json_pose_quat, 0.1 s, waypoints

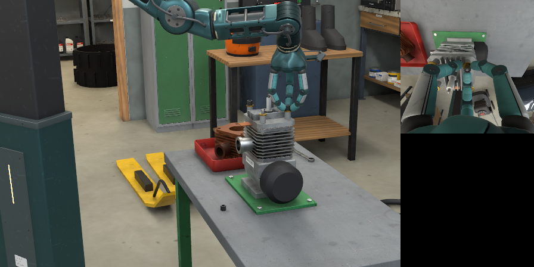R 361 -470 258, 0 0 -100, -93 -37 0, 18, tips 0 -20 152, 14 8 152, -13 7 152. Base. Camera -1030 -1163 664, 78 55 -30, 57 -82 -3
{"arm": {"position": [0.361, -0.470, 0.258], "rotation": [0.000, 0.829, -0.560, 0.000], "gripper": 0.018, "thumb": [0.000, -0.020, 0.152], "index": [0.014, 0.008, 0.152], "middle": [-0.013, 0.007, 0.152]}, "base": [0.000, 0.000, 0.000]}

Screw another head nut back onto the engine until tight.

{"arm": {"position": [0.360, -0.470, 0.258], "rotation": [0.000, 0.775, -0.633, 0.000], "gripper": 0.014, "index": [0.009, 0.005, 0.152]}}
